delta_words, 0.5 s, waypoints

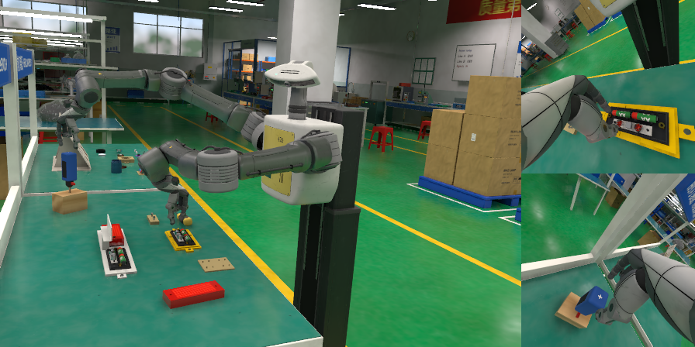R -709 308 1728, 0 100 0, -84 0 55, 45, tips 12 9 134, 16 93 135, 7 47 80, -11 43 71. L -249 498 1485, 0 100 0, -46 0 -89, 14, tips 15 -29 134, 16 -72 135, 7 -47 80, -11 -43 71. Base. Camera 568, 1 21 98, 100 -6 0

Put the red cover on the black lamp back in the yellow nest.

R up 1 tipaway 0 close 1t500500500i500500500m500500499r500500499 L right 30 up 1 near 105 ccw 15 open 27t497519500i500481500m500499499r500500499 B500501500
